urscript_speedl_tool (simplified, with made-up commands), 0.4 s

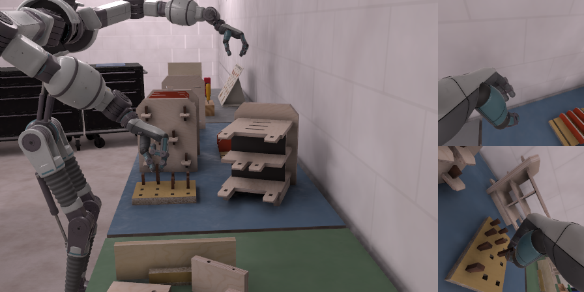R -213 461 1433, 11 89 -44, 99 -13 -1, 0, tips 21 46 153, 24 70 155, 9 56 79. L 84 149 2380, 3 88 -47, -100 1 -5, 42, tips 21 -27 153, 34 -89 154, 9 -89 154. Base. Camera 565, 0 26 96, 100 1 0

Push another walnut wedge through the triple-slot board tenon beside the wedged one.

right: speedl(in_tool([-0.032, 0.128, -0.182, 0.16, -0.03, 0.06]), a=5)
right: rq_move(255)
right: set_thumb([0.000, 0.000, 0.000])
right: set_index([0.000, 0.000, 0.000])
right: set_middle([0.000, 0.000, 0.000])
left: speedl(in_tool([0.000, 0.000, 0.000, 0.00, 0.00, 0.00]), a=5)
left: rq_move(165)
left: set_thumb([0.000, 0.000, 0.000])
left: set_index([0.000, 0.000, 0.000])
left: set_middle([0.000, 0.000, 0.000])
set_base([0.000, 0.000, 0.000])
